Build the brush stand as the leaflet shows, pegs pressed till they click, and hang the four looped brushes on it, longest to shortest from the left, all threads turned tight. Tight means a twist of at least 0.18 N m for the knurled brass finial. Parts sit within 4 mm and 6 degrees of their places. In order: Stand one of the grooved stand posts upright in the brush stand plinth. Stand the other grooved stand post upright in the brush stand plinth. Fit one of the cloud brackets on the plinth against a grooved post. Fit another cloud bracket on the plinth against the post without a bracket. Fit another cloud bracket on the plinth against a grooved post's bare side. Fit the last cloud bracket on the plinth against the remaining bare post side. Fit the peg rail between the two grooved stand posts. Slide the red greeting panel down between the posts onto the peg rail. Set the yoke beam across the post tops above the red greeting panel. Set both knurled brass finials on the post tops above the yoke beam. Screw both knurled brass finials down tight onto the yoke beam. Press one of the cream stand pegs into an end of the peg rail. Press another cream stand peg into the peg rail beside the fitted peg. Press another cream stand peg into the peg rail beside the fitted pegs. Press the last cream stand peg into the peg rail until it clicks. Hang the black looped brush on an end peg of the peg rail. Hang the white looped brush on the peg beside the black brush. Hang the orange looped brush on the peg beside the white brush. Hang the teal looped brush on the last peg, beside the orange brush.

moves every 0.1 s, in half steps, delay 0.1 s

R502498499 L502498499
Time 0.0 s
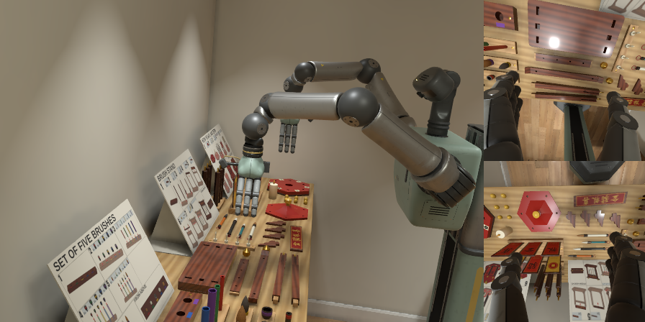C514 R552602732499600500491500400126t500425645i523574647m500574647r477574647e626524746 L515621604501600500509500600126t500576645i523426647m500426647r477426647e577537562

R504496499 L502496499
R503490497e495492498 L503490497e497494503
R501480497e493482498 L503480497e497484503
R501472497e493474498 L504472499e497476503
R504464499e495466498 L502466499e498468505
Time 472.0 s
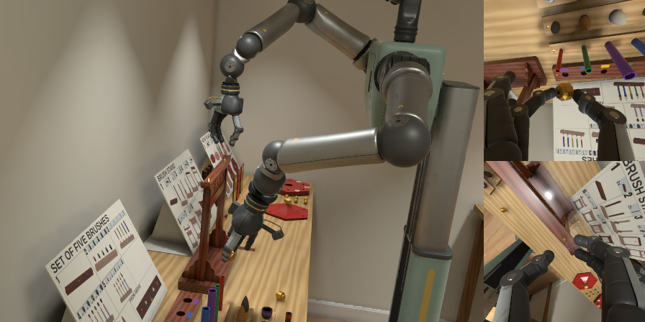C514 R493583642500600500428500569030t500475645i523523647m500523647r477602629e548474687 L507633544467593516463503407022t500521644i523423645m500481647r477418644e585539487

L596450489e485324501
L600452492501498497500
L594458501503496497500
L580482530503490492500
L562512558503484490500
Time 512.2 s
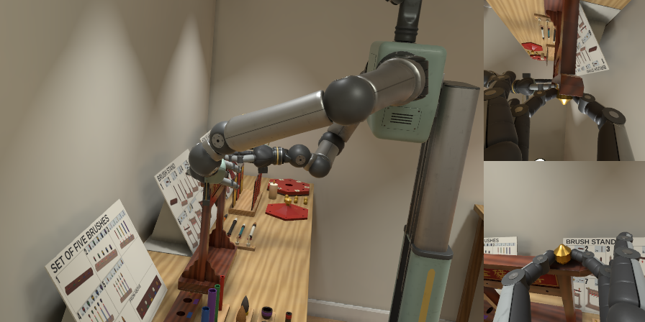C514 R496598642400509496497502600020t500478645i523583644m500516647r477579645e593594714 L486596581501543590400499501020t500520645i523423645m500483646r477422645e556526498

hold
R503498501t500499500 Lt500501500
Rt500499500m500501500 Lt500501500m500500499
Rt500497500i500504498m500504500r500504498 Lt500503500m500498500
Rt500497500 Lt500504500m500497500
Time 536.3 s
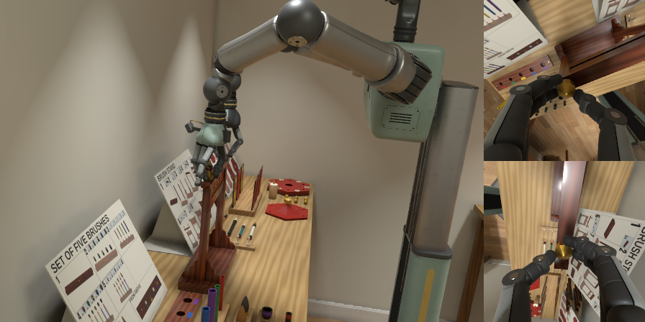C514 R492594644500600500401500487023t500478645i523508646m500519647r477580645e539499698 L487595581500600500555500584020t500522645i523488647m500484646r477423645e532490531

R499490498498396501500t500495500i500506500m500505500r500501499e506470481 L504490509500396500500t500505499i500494499m500495500r500497499
R499490498500392500500t500493500i500513500m500506500r500511494e507466474 L504492509500392500500t500507500i500490500m500494500r500486493
R501492497500390500500t500494500i500516500m500504499r500514492e507468474 L504492509500390500500t500507500i500489501m500495501r500483491
R502496495498390501500t500497500i500512500r500514492e506474476 L503496507500390500500t500503501m500496501r500484490
R502498495498388501500t500501500r500511492 L501496508500388500500t500500501r500489492
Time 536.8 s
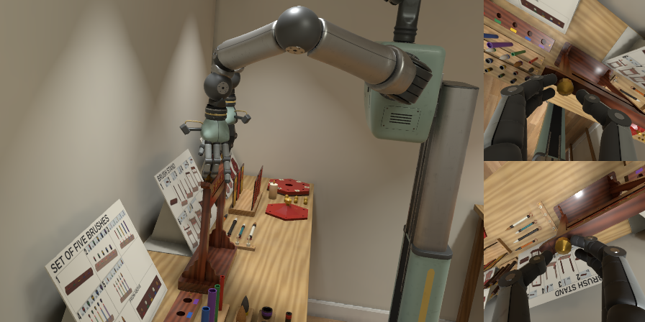C514 R491592643500600500455500411034t500473645i523520646m500524647r477590639e541491693 L487593583500600500462500592032t500528644i523479646m500478646r477408638e532494530

R503498497500390500500r500507494 L499498509500390500500t500498500
R505498496500390500500 L498498507500390500500e493500511
R505498496498388501500r500505496 L498500505500388500500t500498500
R507498497498390501500r500504496e503488486 L498496505501390502500r500496497e498498511
R510500498498392501500r500504497e500500494 L499498503500390500500e497494510
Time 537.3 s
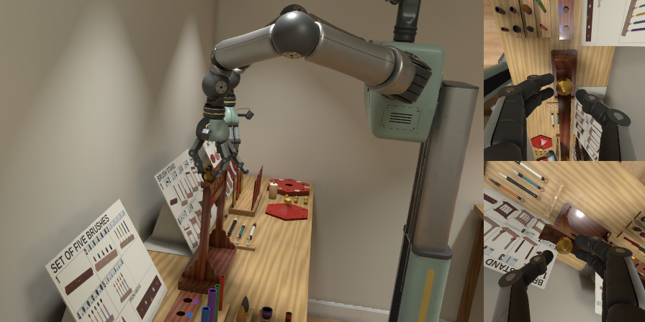C514 R491592641500600500554500416033t500474645i523524646m500524646r477596635e543484687 L486593584500600500401500514032t500526645i523476647m500476647r477404635e530497530

R510498498498390501500r500505495e499504498 L496496501500390500500r500496497
R509498501498388501500e499502498 L496498500500390500500r500496496e496506506
R510498503500390500500e499500498 L497500499500390500500e497500508
R510498503500388500500e499500498 L497498499501388502500r500497497
R510500503498390501500r500502498e499504503 L499498496501390502500e498500505
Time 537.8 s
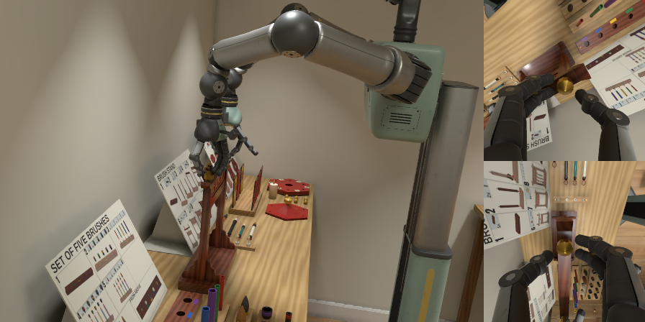C514 R493592641500600500600500503032t500474645i523524646m500524646r477599633e544483687 L484593584500600500437500422032t500526645i523476647m500476647r477401632e530496531

R508498505498390501500e500502504 L500498496500388500500e500498504
R509498507498388501500r500502498e501500502 L501496497500388500500
R507498508498388501500e499502503 L504498494500388500500e500504500
R505498509498388501500r500502498e497504503 L504498494500388500500r500496496e500500500
R505498507498390501500e499504503 L505496496501392502500e499504498
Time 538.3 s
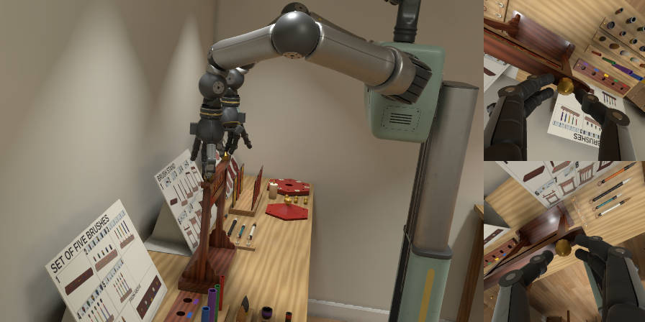C514 R494592642500600500548500588032t500474645i523524646m500524646r477597634e544482689 L484592582500600500535500406032t500526645i523476647m500476647r477401632e530497530

R504502509500388500500e499504498 L507502495500388500500e500500500
R501504508501390502500e496508500 L507504497502390499500e500504500
R500506506498390501500t500503500i500498500m500497500r500507494e497506497 L508506499501390502500t500496500i500504500m500504500r500497497e499514496
R501512508498390501500t500505500i500496500m500496500 L510512498500388500500t500495500i500505500m500505500e496524495
R500512506498416501500 L509510501500414500500t500495500i500505500m500505500e497520497
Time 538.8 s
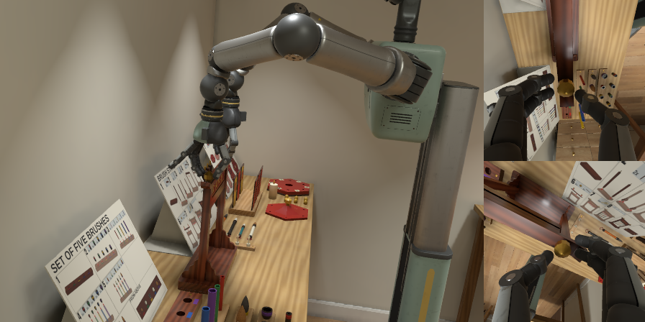C514 R494594644500600500449500586030t500475645i523524646m500523646r477597634e544482690 L485594581500600500598500482029t500524645i523477647m500478647r477401632e531498529

R501504504500462500500t500505500i500496500m500496500 L504504500500462500500t500495500i500505500m500505500
Rt500505500i500496500m500496500 Lt500495500i500505500m500505500
Rt500505500i500496501m500496501 L503498503500502500500t500495500i500505500m500505500
R503498503500504500500t500505500m500496500 L503498503t500500499i500506500m500501500
Rt500499500i500496500m500501500 Lt500501500i500506500
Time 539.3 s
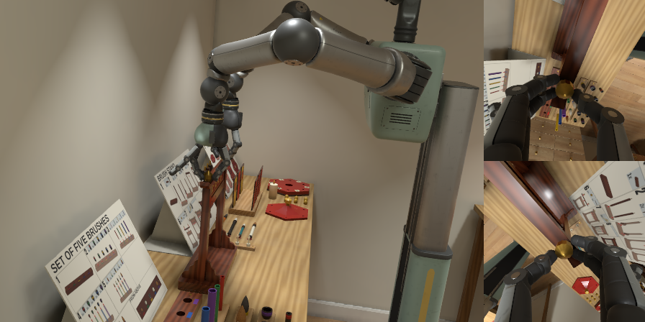C514 R494595644500600500428500569020t500481645i523518646m500518647r477600631e545481687 L485595580500600500600500509019t500519645i523485647m500483647r477401633e531500528

Rt500499500i500495500 Li500506500
Ri500495500 Li500506500
Ri500495500 Lt500496499i500502499m500504499
Rt500498500i500506500m500501500r500503497 Lt500492497i500503498m500506498r500499499
Rt500493499i500512499m500505500 Lt500489496i500504497m500508497r500503502
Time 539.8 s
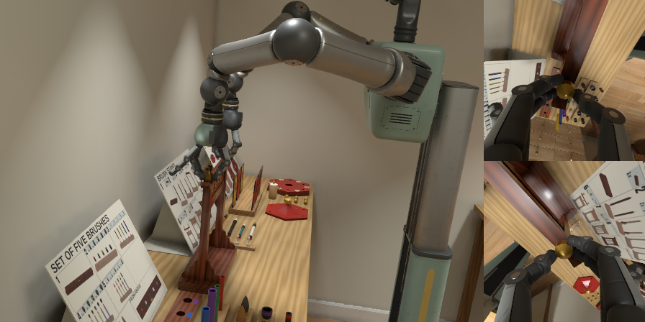C514 R494595644500600500429500570022t500480645i523513647m500519647r477600631e545481687 L485595580500600500600500509019t500520645i523489647m500483647r477401633e531500528

Rt500490499i500516499m500507500 Li500505497r500505504
Rt500493500i500510500 Li500506497r500505504
Rt500497500i500504500m500503500 Lr500503502
Lr500502502
hold
Lr500502501
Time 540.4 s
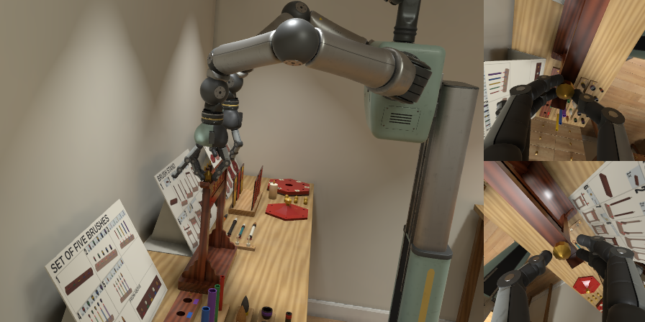C514 R494595644500600500429500570036t500472645i523527646m500526647r477600631e545481687 L485596580500600500600500509017t500519645i523489646m500484647r477409639e531500528

hold
R503496501
R503490501
R504482500
R505476502
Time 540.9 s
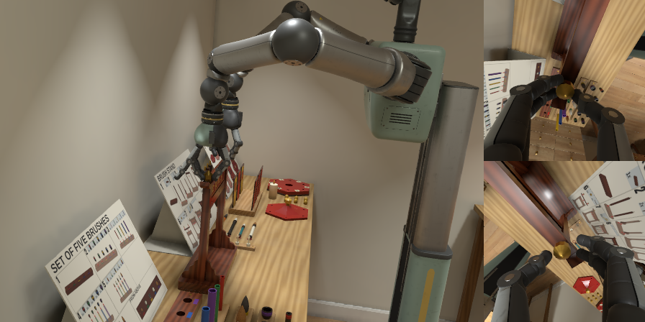C514 R494594644500600500429500570036t500472645i523527646m500526647r477600631e545481687 L485596580500600500600500509017t500519645i523489646m500484647r477416643e531500528

R503472503
R503474503
R503478503
R505488502
R503494501
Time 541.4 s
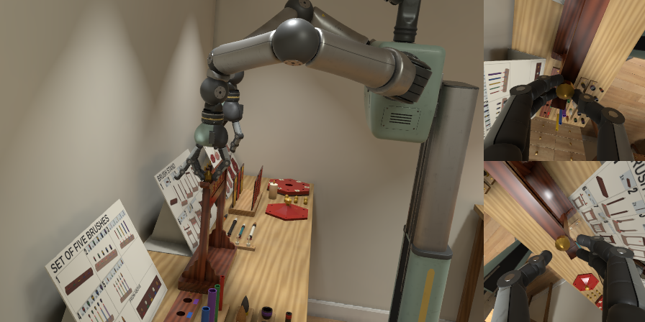C514 R494588644500600500429500570036t500472645i523527646m500526647r477600631e547477688 L485596580500600500600500509017t500519645i523489646m500484647r477416643e531500528

hold
hold
hold
R505508502498496501500t500501500m500499500r500502498
R504520500498494501500t500504499i500497500m500496499r500501499
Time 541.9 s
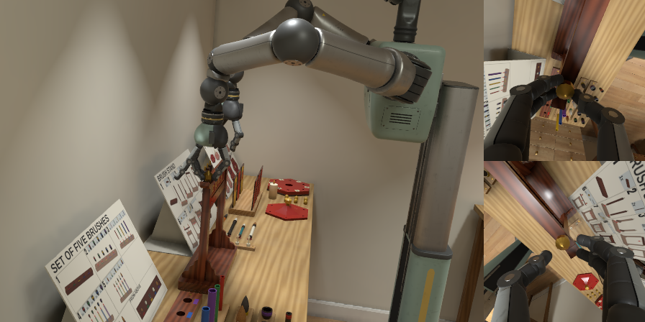C514 R494587644500600500428500570036t500472645i523527646m500526647r477600631e547477688 L485596580500600500600500509017t500519645i523489646m500484647r477416643e531500528

R504526500t500501500i500499500m500499500r500502498
R503524503t500502500i500499500m500498500
R503522503t500499500m500501500r500504496
R503518503m500501500
hold
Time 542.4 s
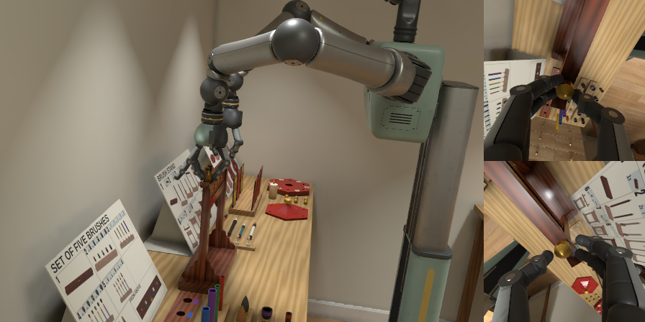C514 R494594644500600500427500568033t500474645i523525646m500524646r477599632e545480688 L485596580500600500600500509017t500519645i523489646m500484647r477416643e531500528

hold
R503498501
Rt500503500i500497500m500497500r500503497
Rt500504500i500496500m500495500
Ri500496500
Rt500504500i500496500m500495500
Rt500504500i500496500m500495500
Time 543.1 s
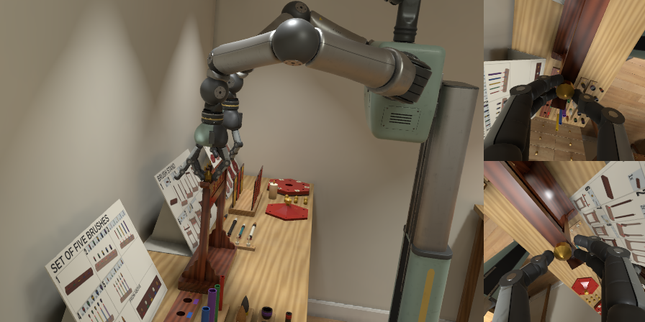C514 R494595644500600500427500568028t500476645i523522646m500521646r477599632e545481688 L485596580500600500600500509017t500519645i523489646m500484647r477416643e531500528

Rt500504500i500496500m500495500
Rt500504500i500496500m500495500
Rt500499500i500496500m500500499
Ri500496500m500500499 Li500505498m500508497
Ri500496500
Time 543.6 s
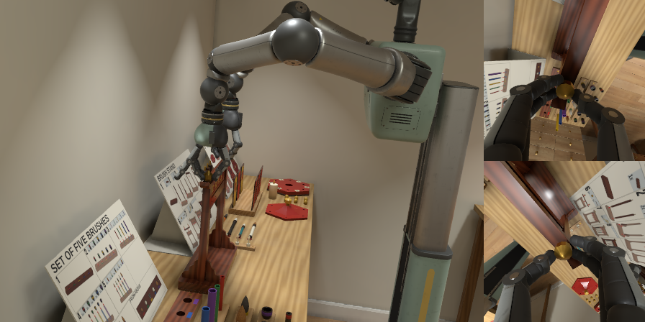C514 R494595644500600500427500568021t500479645i523517646m500517647r477599633e545481688 L485596580500600500600500509017t500519645i523489646m500484647r477416643e531500528

Ri500496500
Ri500496500m500501500
Ri500496500
Ri500496500
Ri500496500
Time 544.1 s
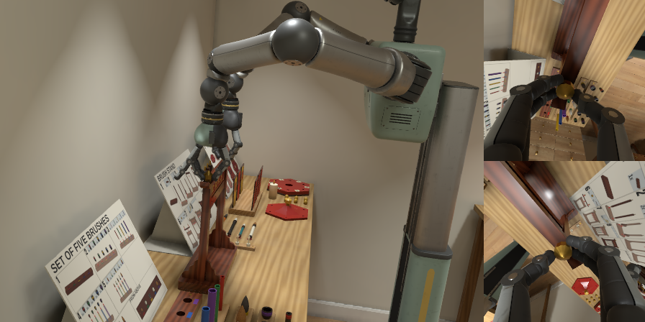C514 R494595644500600500427500568024t500477645i523511646m500519646r477599633e545481688 L485596580500600500600500509017t500519645i523489646m500484647r477416643e531500528

Ri500495500
Ri500495500
Rt500501500i500499500
Rt500504499i500498498m500497499r500502498
Rr500499500
Rt500504499r500498502
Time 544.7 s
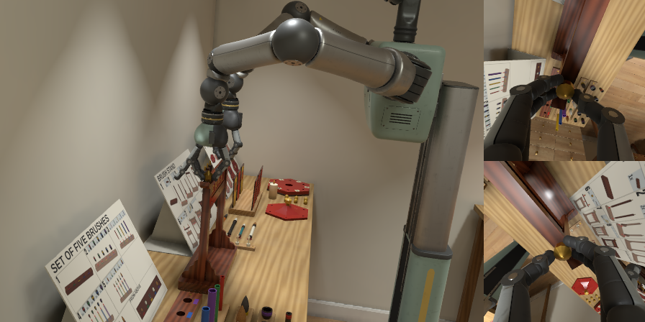C514 R494595644500600500427500568023t500478645i523507646m500518646r477598633e545481688 L485596580500600500600500509017t500519645i523489646m500484647r477416643e531500528

Ri500498499r500498501
Rt500504499i500497499m500498500r500499500
Rt500505499m500497500r500499501
Ri500496499r500499501
Rm500496499
Rt500505499r500499501
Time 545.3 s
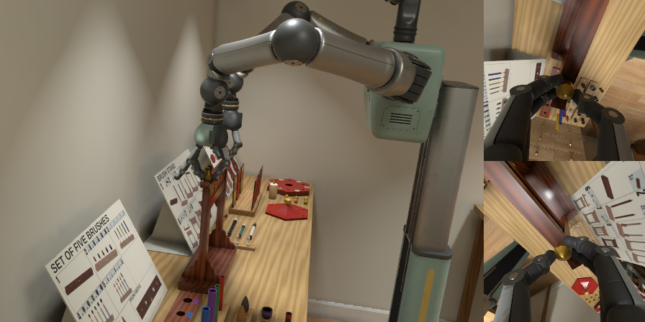C514 R494595644500600500427500568021t500479645i523507646m500517646r477592638e545481688 L485596580500600500600500509017t500519645i523489646m500484647r477416643e531500528

R504498500500526500500i500496499 L503496501501526502500
R504498500500570500500 L501496502500568500500
R504498500500602500500 L497496503500598500500e497482514
R506498498500614500500t500506498m500495499r500499500 L496496506500612500500
R505498496500616500500t500507497i500495498m500495498r500499501 L497496508498614501500
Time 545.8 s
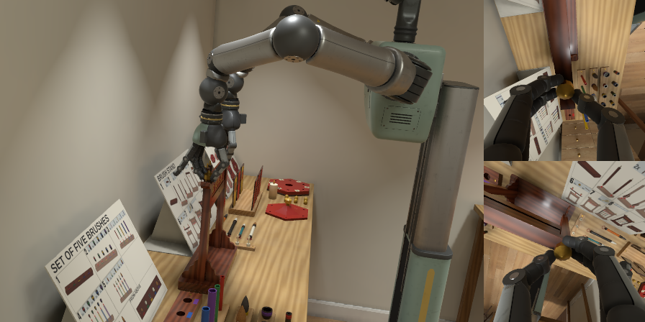C514 R494595643500600499474501597021t500479645i523507646m500517646r477590639e543484691 L484596580500600500590500456017t500519645i523489646m500484647r477416643e531498529

R505498496502616499500t500508497m500494498r500498501 L499496509500616500500
R502498495502614499500r500496503 L501496508500616500500e496480519
R500498496500614500500r500497502 L501496508501614502500e497476520
R500498496500616500500r500497501 L504496509500616500500e497484516
R499496498500616500500r500501499 L505496509498616501500e496496512
